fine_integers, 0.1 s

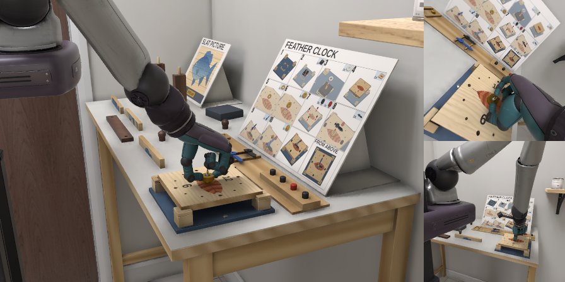R 394 -202 46, 1 1 -100, 98 21 1, 10, tips 18 29 106, 19 64 108, 6 45 63, -10 43 56, -22 42 51. Base. Camera 240 -1010 410, 19 93 -32, 98 -20 -2
39367,-20230,4582,19769,24390,172,1016,1845,2930,10595,1900,6399,10805,636,4493,6255,-987,4313,5583,-2165,4153,5120,0,0,0

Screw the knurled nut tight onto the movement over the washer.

39283,-20127,4436,21223,23140,175,0,2173,4043,10090,2008,5051,10104,634,4495,6246,-995,4325,5540,-2125,4155,5133,6,5,1
